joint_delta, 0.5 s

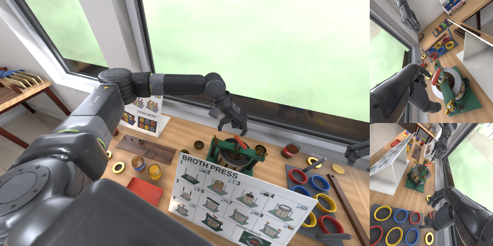R joints 103 65 -107 76 132 -73 -74, 473 -376 291, 0 1 -100, 21 98 0, 31, tips 15 23 124, 23 69 125, 7 70 125, -10 40 66, -21 39 59. L joints 84 34 -88 98 96 -53 -18, 454 17 250, 0 -1 -100, -21 98 -1, 51, tips 12 -2 124, 15 -91 126, 7 -44 75, -10 -40 66, -22 -39 59. Torso joints 377. Base. Head 27 48. Camera 64 32 687, 59 31 -75, 46 -89 0

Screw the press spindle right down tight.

R501499501497501497499499t500500500i500500500l501500500 L535723534580562447470501t503500500i500499500m500500500r500500500l500500500 T498 B500500500
